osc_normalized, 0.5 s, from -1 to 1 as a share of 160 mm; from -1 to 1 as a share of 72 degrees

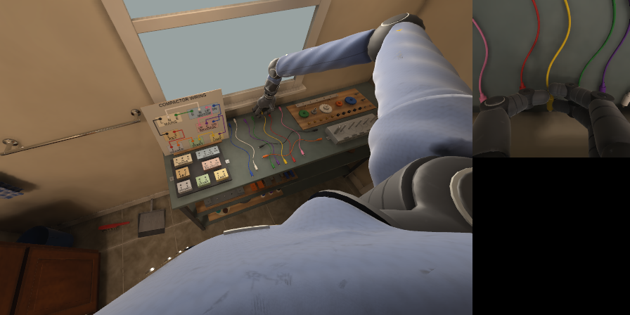R 862 -470 900, 17 1 -99, 6 100 2, 1, tips 0 -15 159, 15 4 159, -15 13 160. Base. Head -19 58. Camera 124 -31 1733, 49 -17 -85, -33 -94 0

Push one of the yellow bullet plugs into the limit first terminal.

[-0.365, 0.307, 0.533, 0.150, -0.026, -0.213, 1.00, 0.000, 0.022, -0.011, 0.000, -0.017, -0.008, 0.000, -0.018, -0.005, 0.000, 0.000, 0.000, 0.000, 0.000]
